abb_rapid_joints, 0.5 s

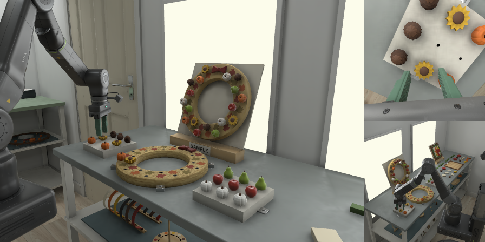R joints -16 41 90 0 50 85, 545 68 67, 0 0 -100, -93 -36 0, 47. Torso joints 443. Base. Camera -280 -783 384, 85 48 -23, 49 -87 0
MoveAbsJ [-15.7,40.7,89.7,-0.3,49.7,84.7], vmax, fine, tool0;
g_MoveTo 47.4;
Set_torso [442.9];
Set_base [0.0,0.0,0.0];

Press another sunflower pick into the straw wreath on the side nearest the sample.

MoveAbsJ [-15.5,42.3,90.1,-0.3,47.7,84.6], vmax, fine, tool0;
